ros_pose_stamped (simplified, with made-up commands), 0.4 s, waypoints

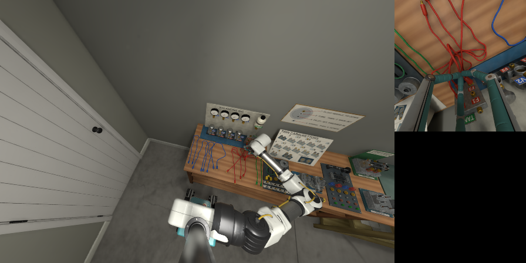R 576 -305 124, 19 0 -98, 84 51 17, 0, tips 0 -3 199, 9 4 200, -4 3 199. Base. Camera 40 7 1183, 49 13 -86, 25 -97 -1
pose: {position: {x: 0.5756, y: -0.3053, z: 0.1242}, orientation: {x: 0.493, y: 0.865, z: 0.049, w: 0.082}}
gripper: {position: 0.0000}
thumb: {thumb_x: 0.0000, thumb_y: -0.0028, thumb_z: 0.1993}
index: {index_x: 0.0085, index_y: 0.0043, index_z: 0.2003}
middle: {middle_x: -0.0038, middle_y: 0.0034, middle_z: 0.1994}
base: {forward: 0.0000, left: 0.0000, turn_left: 0.000}

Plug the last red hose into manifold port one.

pose: {position: {x: 0.6084, y: -0.3132, z: 0.1014}, orientation: {x: 0.559, y: 0.823, z: 0.058, w: 0.087}}
gripper: {position: 0.0426}
thumb: {thumb_x: 0.0000, thumb_y: 0.0218, thumb_z: 0.1876}
index: {index_x: -0.0266, index_y: -0.0153, index_z: 0.1814}
middle: {middle_x: 0.0267, middle_y: -0.0150, middle_z: 0.1815}
